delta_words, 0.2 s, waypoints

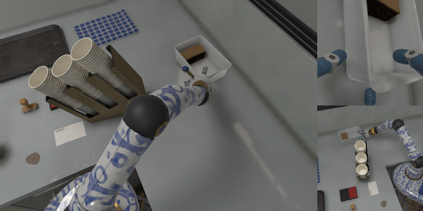R 176 764 602, 21 60 77, 95 -31 -2, 72, tips 0 -44 146, 38 22 147, -38 22 146. Base. Camera 831, -2 86 52, 100 3 0

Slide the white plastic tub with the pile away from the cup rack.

R right 9 down 7 away 7 ccw 1 tipright 2 close 1i500500500m500500500 B500500500
